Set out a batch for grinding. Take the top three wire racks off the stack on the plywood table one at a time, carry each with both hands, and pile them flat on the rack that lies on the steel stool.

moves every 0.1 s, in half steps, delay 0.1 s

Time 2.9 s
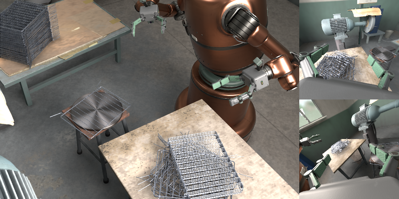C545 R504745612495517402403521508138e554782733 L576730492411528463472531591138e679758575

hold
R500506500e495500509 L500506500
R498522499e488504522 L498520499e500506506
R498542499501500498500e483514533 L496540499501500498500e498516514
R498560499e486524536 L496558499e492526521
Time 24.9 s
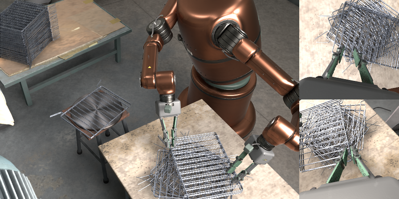C545 R531786476511584446403498477015e518732598 L591784438457589487477503597037e667753514

hold
R499500502500500500485 L500500500500500500475
hold
L499498502
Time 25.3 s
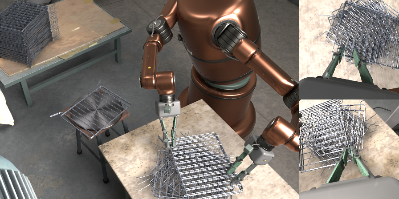C545 R531786476511584446403498477013e518732598 L591785438457589487477503597033e667753514

hold
hold
hold
hold
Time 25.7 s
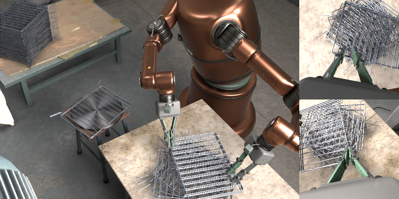C545 R530786476511584446403498477004e518732598 L591785438457589487477503597027e667753514

R502490501 L500490500
R502480501 L500480500
R502464501 L500462500
R500452500 L499450502
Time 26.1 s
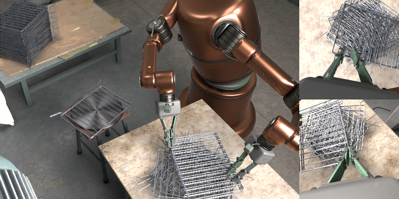C545 R531785476511584446403498477003e518731598 L591783438457589487477502597026e667753514

R500450500 L499448502
R499458502 L499458502
R501474502 L499474502
R502486501
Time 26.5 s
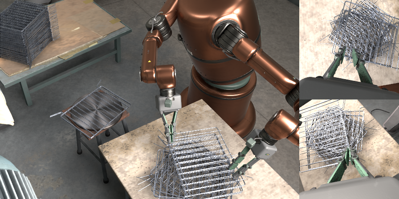C545 R530777476511584446403498477003e517727598 L591775438457589487477503597026e668748512

hold
hold
hold
R492496508 L490496506500502500500
R483494518499504498500 L476494512500504500500
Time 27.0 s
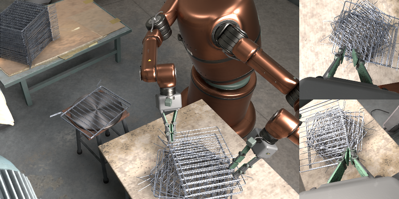C545 R531776476511584447403498477003e517726598 L591775438457589487477502597026e668748512

R464492534499506498500 L453492520500508500500e484506483
R449492548501510498500 L434490528501510498500
R431492564500514500500 L411488538501514498500
R417492577501516498500 L392488545500516500500
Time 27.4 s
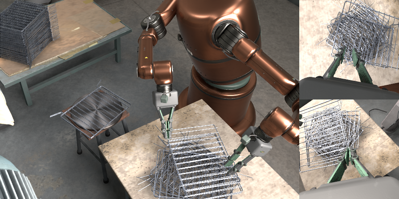C545 R525775480510583446402499480003e509728602 L585774440456589489480502598026e666748509

R407492589501518498500 L378490551500520500500
R404492592502518499500 L373492556500520500500
R406494594502518499500 L372494558502522501500e437500443
R406496594502520499500 L372494558502522501500
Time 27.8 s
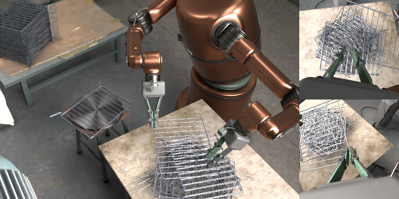C545 R510774494505583445400499490003e493731615 L565773448456590493489502599027e658747501

R407498595501520498500 L373494561501522502500
R409498595501520498500 L373494562500520500500
R411498596502518499500 L376496565499520502500
R413498596502520499500e452514591 L376496565500520500500
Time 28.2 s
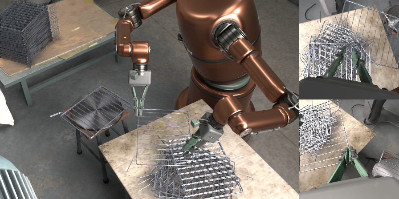C545 R494774510499583445400499502003e480733631 L544772458456590499501502600027e647745491

R415498597502520499500 L378498568501522502500
R417500599500520500500 L379498570502522501500
R419498600500520500500 L380496575501520502500
R422498603500520500500 L383496578501520502500
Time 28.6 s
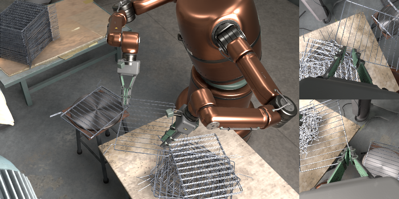C545 R479774526493584446401500513003e472735647 L522772469457590504513502599027e632740481

R424500603502520499500 L385498580501520502500
R426502602502520499500 L385502580502522501500
R429508601502518499500 L386506581502522501500e391452472
R433510600500518500500 L391510580501520502500e389462480
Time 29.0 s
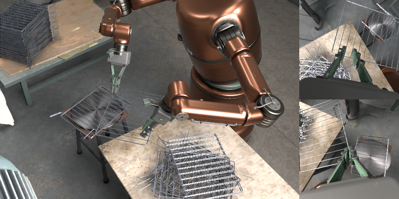C545 R466774544487584448403500525003e467736663 L502773482458590509524501597027e615731474

R437516599500518500500 L397514581501520502500e389492488
R440518598500518500500 L401518581501518502500e387520496
R440526598502518499500 L401524583501518502500e382552505
R439534599502518499500 L398534586501520502500e378570514
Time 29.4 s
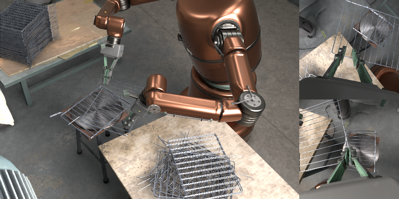C545 R455777561481584449406500535003e466738680 L484775495460591514535501594026e595727471

R441544600502520499500 L398544586501520502500e377578524
R446552597500520500500 L401552587502520501500
R452564592500520500500 L407564582502520501500
R458574586500518500500 L413574576501520502500
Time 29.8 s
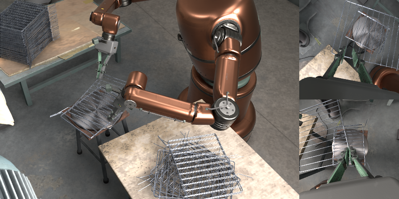C545 R445784578476585452411501545003e467741695 L467782509462591519545500589027e574739475

R467586574500518500500 L421588568501520502500
R476594564500518500500 L432596558501518502500
R487592548502516501500 L447592543499516502500
R495582534502514499500 L460584531500514500500
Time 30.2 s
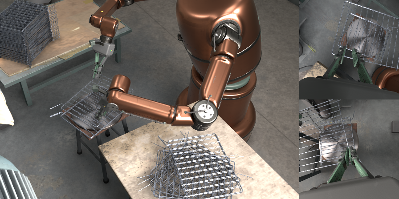C545 R438798591471585455416501555003e472747707 L452796521465590524555500584027e558750482

R501562519501510498500 L474564518499510502500
R503544511500508500500 L484548512502508501500
R503528505 L492530508
R501516502 L496518505
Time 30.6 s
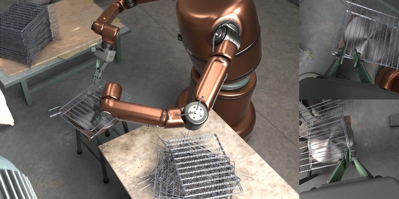C545 R437810596469585458421501561003e475752710 L446809525467591526561500579027e553756487

R502508501500502500500 L499510502
R502502499 L499504502
hold
hold
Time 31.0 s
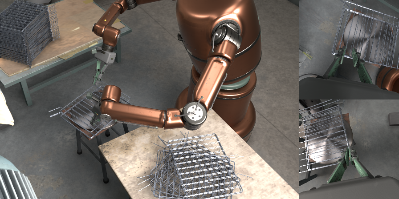C545 R438813597468585458421500562003e475753710 L446811525467590527562499579026e552757488

hold
R502504499 L502506501499500502500
R503512497 L502514501
R505522497499500502500 L502524499501500504500
R505528497 L501530498501502504500
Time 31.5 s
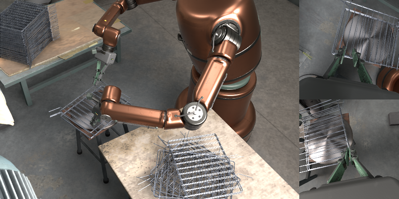C545 R438814597468585458422500562003e475754710 L446812525466590527562500578027e552758488

R505526497499502504500 L500528500
R503520497 L500522500
R501514498499500502500 L501514502
R501510498500500500510 L502512501502500501510
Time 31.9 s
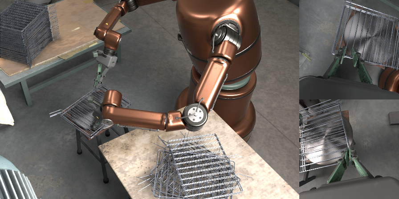C545 R438818596466585459422499563003e476756709 L446817525465590527563501578026e554760489

R501506498500500500509 L501508502
hold
hold
hold
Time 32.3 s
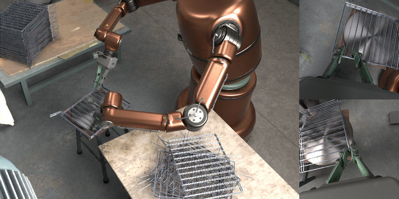C545 R438820596466584459422499563015e477757709 L446819525465589528563500578037e554761489

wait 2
R499490502 L500488500
R500478500 L502474499
R504458493 L510452492
R509442482500498500500 L522436481500498500500
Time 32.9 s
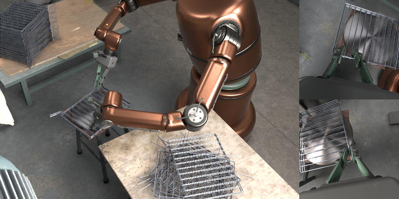C545 R438818596466584459422499563015e476757709 L446817525465589528563500578037e554760489

R518428464500496500500 L541422464500496500500e541464466
R528418445500494500500 L559416452500494500500e559458458
R538416432500490500500 L575414440500490500500
R542416422500488500500 L583414434500488500500
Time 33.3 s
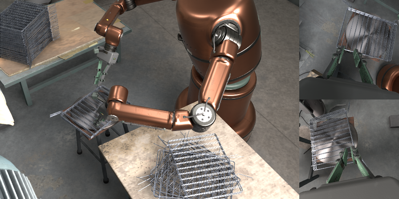C545 R442806589467584458421499561015e474753705 L453804519464589527561501579037e560755484

R546420417500484500500 L588418431500484500500
R547422413498480501500 L590420429500480500500
R550426410498476501500 L595428427501478498500
R550434410498476501500 L598434423501476498500
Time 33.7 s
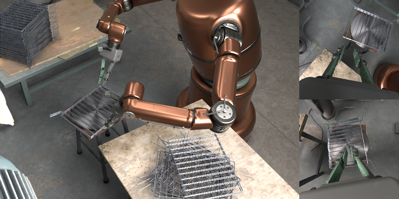C545 R449792575471584454415499553015e469748693 L468790507461589522552502585037e576744475

R553442407498476499500 L600446424501476498500e617424482
R555452407498476499500 L600454424500476500500e618440493
R557458408498476499500 L601462428501478498500e613460502
R558464408498476501500 L601466428501478498500e611482510
